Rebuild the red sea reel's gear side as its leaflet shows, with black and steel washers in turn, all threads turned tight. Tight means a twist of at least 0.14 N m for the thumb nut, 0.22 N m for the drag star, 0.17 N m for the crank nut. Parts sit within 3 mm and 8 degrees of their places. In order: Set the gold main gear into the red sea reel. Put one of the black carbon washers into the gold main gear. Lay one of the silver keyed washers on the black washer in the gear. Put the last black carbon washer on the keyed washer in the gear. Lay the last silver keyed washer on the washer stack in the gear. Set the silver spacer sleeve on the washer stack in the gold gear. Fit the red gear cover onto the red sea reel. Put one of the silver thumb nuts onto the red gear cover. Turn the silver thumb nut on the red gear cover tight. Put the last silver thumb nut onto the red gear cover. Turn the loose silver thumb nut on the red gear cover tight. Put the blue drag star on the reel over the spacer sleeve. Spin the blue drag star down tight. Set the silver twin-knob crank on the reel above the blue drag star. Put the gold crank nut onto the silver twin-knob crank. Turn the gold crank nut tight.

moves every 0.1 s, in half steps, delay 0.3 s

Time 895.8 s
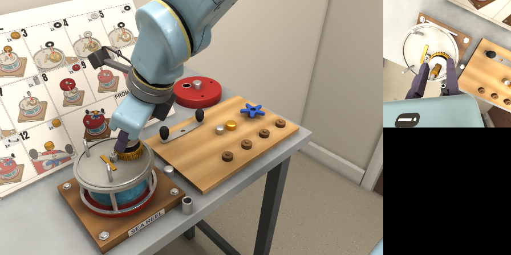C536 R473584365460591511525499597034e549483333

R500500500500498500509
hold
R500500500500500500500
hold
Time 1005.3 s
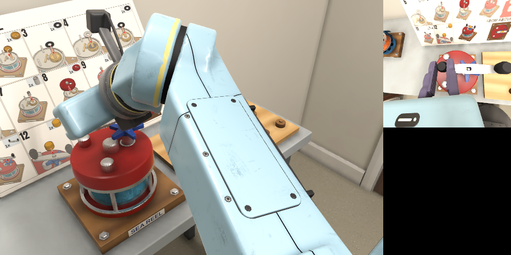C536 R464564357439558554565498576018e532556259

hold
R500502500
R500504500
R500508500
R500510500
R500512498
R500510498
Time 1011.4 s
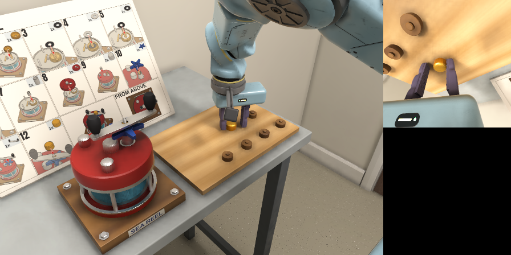C536 R518607401501600499402501482035e523512333

hold
hold
hold
hold
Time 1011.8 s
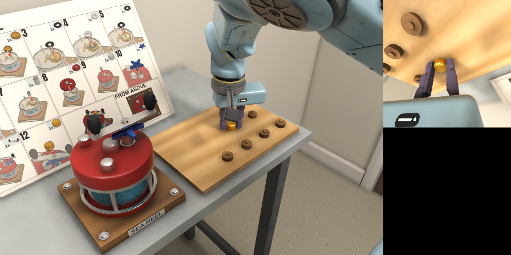C536 R518607401501600499402501481023e523512333

hold
R502486500
R502468500500492500500
R500446498500464500500
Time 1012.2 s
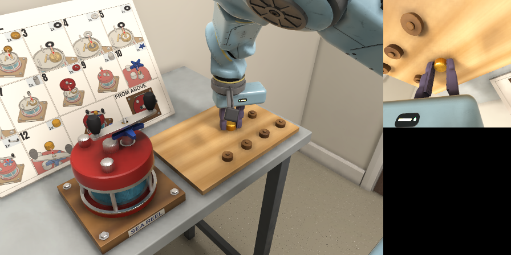C536 R518607401501600499402501481023e523512333

R495432495500434500500
R490426489500414500500e554432498
R481426483500402500500e556436496
R472430476500398500500e556440496
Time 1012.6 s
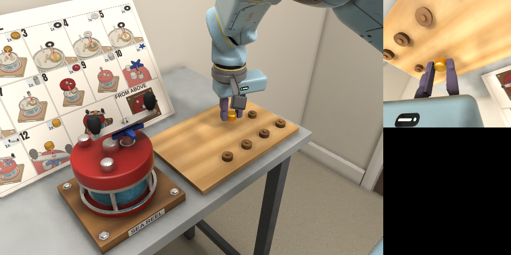C536 R518597401501600499410500456023e530502333

R467436471500398500500e554446498
R460442464500398500500e548456497
R453446456500396500500e542464496
R448452451500398500500e534474497
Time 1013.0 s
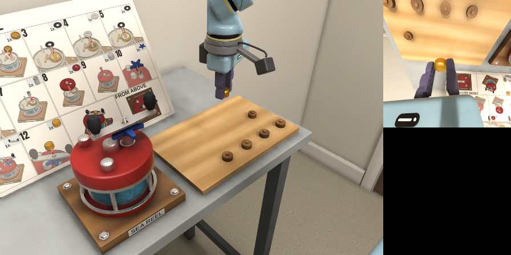C536 R513582396501600500465500406023e542489332

R444456450500398500500e526482498
R439458446500398500500e518486499
R437460445500398500500e510490500
R437460443498396500500e506496501
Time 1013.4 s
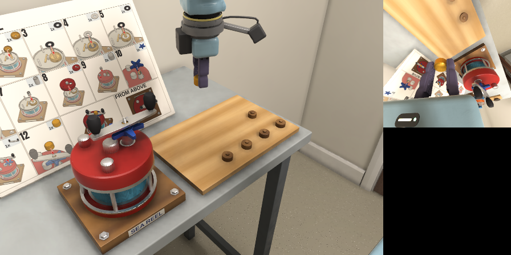C536 R501571386501600500542500409023e549483331

R439462444498398500500e500500502
R441466446500398500500e497504505
R444474450500398500500e491506507
R451488455498398500500e487510510
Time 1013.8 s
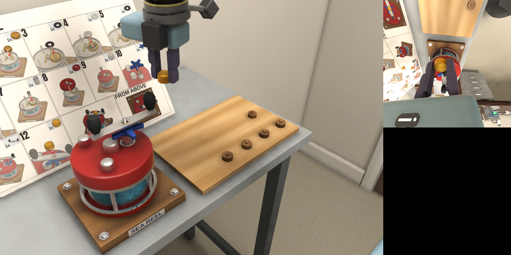C536 R488562374501600500594499465023e551482331

R460506465498406500500
R477530479500428500500
R489546492500454500500e491510524
R497546496500478500500e496508529
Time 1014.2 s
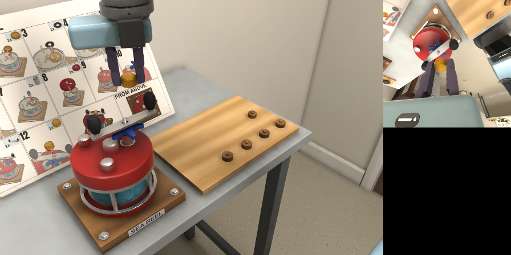C536 R477559364501600500592499539023e548484333

R500536500e498508525
R500520500
hold
hold
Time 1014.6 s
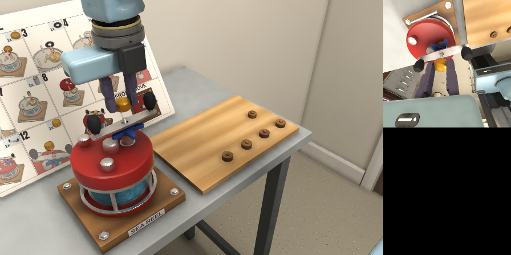C536 R475568362501600500582499558023e547486338

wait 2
R500502500
R500504498
R500506498500498500500
R500508500
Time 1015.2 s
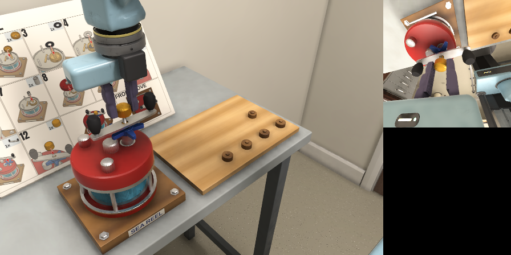C536 R475569363501600500582499557023e546486339

R500508502
R500508500
R500508500
R500510500
